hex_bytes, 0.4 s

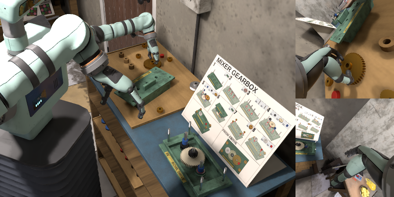R -62 536 591, 0 100 0, 93 0 -37, 81, tips 13 -10 103, 18 89 104, 3 90 105. L 24 980 1418, 0 100 0, -46 0 89, 22, tips 13 -15 90, 14 -64 91, 5 -37 63. Base. Camera 1848, 0 65 76, 100 0 0

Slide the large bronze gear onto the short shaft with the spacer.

7FB7FA7FE80080080000080080080080080080080080080080780588E800800800B98800800800800800800800800800800800800
